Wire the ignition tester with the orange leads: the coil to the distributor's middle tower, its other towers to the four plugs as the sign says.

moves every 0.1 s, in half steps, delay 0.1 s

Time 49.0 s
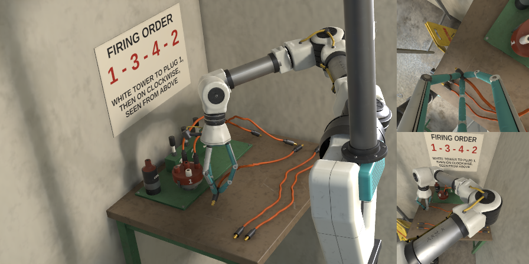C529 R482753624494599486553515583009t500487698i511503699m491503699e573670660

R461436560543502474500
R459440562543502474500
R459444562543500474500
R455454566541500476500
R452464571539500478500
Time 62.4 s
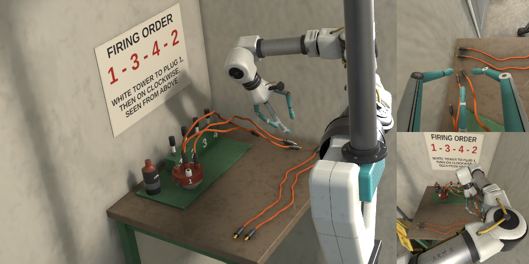C529 R542750700546587518426549454052t500467699i528516699m472516700e592670658

R518564505510520505500
R514556503506516504500
R508542502504510502500
R506526500504506502500
R502512498502504502500
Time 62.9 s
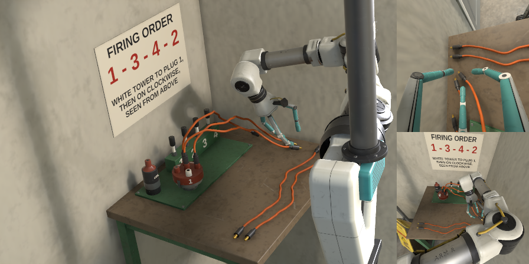C529 R545763701546587517419549467052t500467699i528516699m472516700e593674658

hold
hold
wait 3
R502504502t500501500i498499500m502499500
R502514508t500505499i492496498m508496498
R505530518t500504500i496498500m504498500
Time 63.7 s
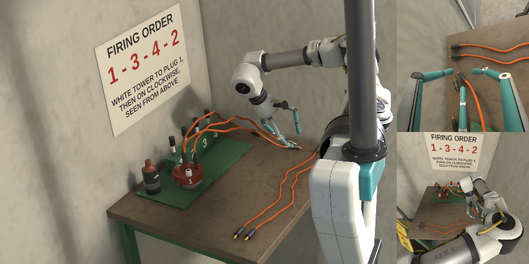C529 R545764701546587517419549468052t500467699i528516699m472516700e593675658

R505542526t500504500i496498500m504498500
R505548522t500503501i498498501m502498501e476516503
R503544516t500504500e480520503
R502534506t500499500i500500501m500499500e484518503
R500522500t500504499i494497499m506497499e492512500
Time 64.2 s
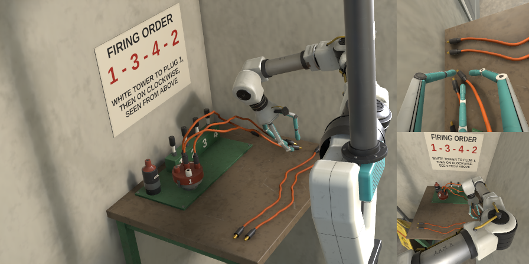C529 R546773706546587517419549468037t500474699i521512699m479512699e589677659

Rt500502500i499500500m501500500
R502504496i496497499m504498499
Rt500500501i502501501m498502501
Rt500501500i498499500m501499500
Rt500504500i496498500m503498500
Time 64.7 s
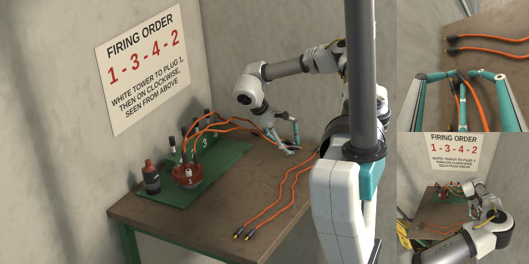C529 R546776706546587517419549468031t500476699i518510699m482510699e588678659

Rt500505500m504498500
Ri496498500m504498500
R500496498t500498500i496498500m503498500
Rt500497500m504498500
Ri496498500m504498500
